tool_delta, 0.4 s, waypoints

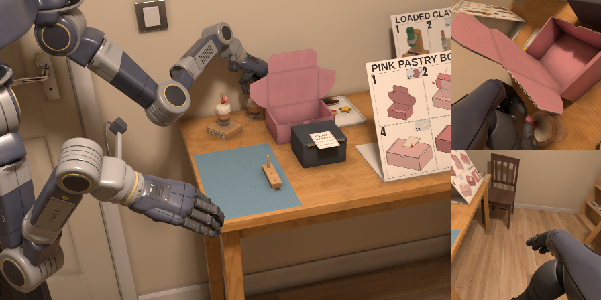R -116 626 834, 16 89 42, 98 -8 -19, 96, tips 15 -12 123, 21 106 124, 4 106 125, -13 107 122, -28 104 102. L 43 742 1585, -5 98 22, -99 -1 -16, 6, tips 18 -31 107, 18 -60 108, 6 -43 69, -10 -41 61, -21 -40 55. Base. Camera 828, -4 51 86, 100 7 0

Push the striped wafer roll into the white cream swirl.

R500500500 L497500487500500500505t500503499i499495500m500500505r500501504l500500502 B500500500
